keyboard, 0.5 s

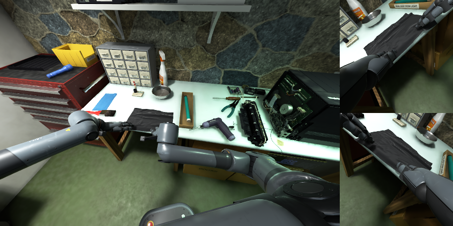R -60 545 303, -16 97 -17, -7 16 98, 29, tips 58 103 74, 33 143 96, 6 154 100, -22 144 97. L -274 545 335, 7 98 -21, -41 -16 -90, 28, tips 58 -103 74, 33 -143 97, 6 -153 101, -22 -144 97. Base. Head -11 46. Camera 1355, 0 72 70, 100 0 0

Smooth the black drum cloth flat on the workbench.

R> d5 r29 w9 q2 x1 middle 0 1 0 ring 0 1 -1 L> a1 r14 s4 x2 middle 0 0 1
